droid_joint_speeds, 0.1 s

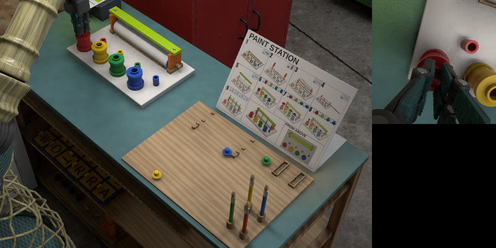R joints 127 -16 43 89 -36 -46 62, 650 275 117, 1 1 -100, 6 -100 -1, 11. Torso joints 618. Base. Camera -153 -1259 1407, 44 51 -73, 76 -65 0

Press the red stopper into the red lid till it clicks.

[0.08, 0.04, 0.03, 0.03, 0.03, -0.04, -0.02, 1.00, 0.002, 0.000, 0.000, 0.00]
